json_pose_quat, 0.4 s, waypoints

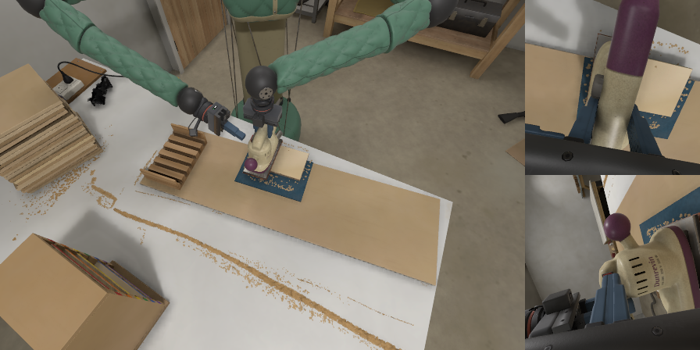R 757 -124 972, 61 76 -22, -14 -18 -97, 0. L 738 -49 958, 0 0 -100, 43 90 0, 34. Base. Camera 1306 -76 1669, -49 1 -87, 8 100 -3
{"right": {"position": [0.757, -0.124, 0.972], "rotation": [0.588, -0.739, 0.256, -0.206], "gripper": 0.000}, "left": {"position": [0.738, -0.049, 0.958], "rotation": [0.001, -0.220, -0.975, -0.001], "gripper": 0.034}, "base": [0.000, 0.000, 0.000]}

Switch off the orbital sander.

{"right": {"position": [0.760, -0.116, 0.973]}, "left": {"position": [0.737, -0.048, 0.954], "rotation": [0.002, -0.220, -0.976, 0.000], "gripper": 0.024}}
